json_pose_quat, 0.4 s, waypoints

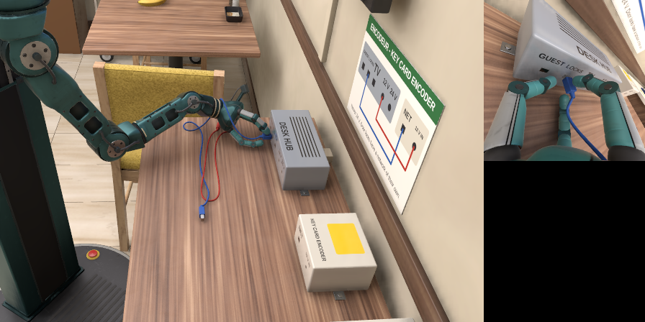R 426 482 39, 95 10 -30, 16 -97 19, 32, tips 0 -24 153, 21 12 152, -21 12 153. Base. Camera 887 -582 855, -35 70 -62, 87 49 7
{"arm": {"position": [0.426, 0.482, 0.039], "rotation": [0.028, 0.798, 0.123, 0.590], "gripper": 0.032, "thumb": [0.000, -0.024, 0.153], "index": [0.021, 0.012, 0.152], "middle": [-0.021, 0.012, 0.153]}, "base": [0.000, 0.000, 0.000]}

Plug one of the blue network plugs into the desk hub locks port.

{"arm": {"position": [0.427, 0.476, 0.042], "rotation": [0.011, 0.790, 0.243, 0.562], "gripper": 0.034, "thumb": [0.000, -0.025, 0.153]}, "base": [0.000, 0.000, -0.001]}
